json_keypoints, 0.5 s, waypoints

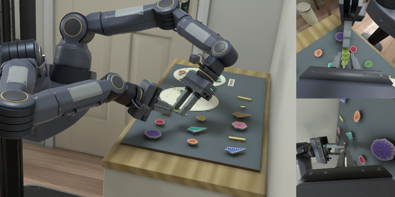R 487 -77 82, 65 63 -42, -30 -30 -91, 5. L 514 -48 74, -46 -45 -76, -70 72 0, 28. Base. Camera 724 -1320 653, -22 89 -39, 96 27 8
{"right": {"points": [408.6, -152.7, 133.0, 490.7, -73.6, 93.7, 483.1, -81.1, 70.7]}, "left": {"points": [569.8, 6.2, 166.2, 497.5, -30.4, 74.5, 531.1, -64.8, 74.3]}, "base": [0.0, 0.0, 0.000]}

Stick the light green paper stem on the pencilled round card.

{"right": {"points": [409.2, -152.6, 133.1, 493.0, -71.7, 98.9, 482.1, -82.5, 65.9]}, "left": {"points": [569.6, 6.0, 165.7, 497.8, -31.1, 74.0, 530.3, -64.4, 73.8]}}
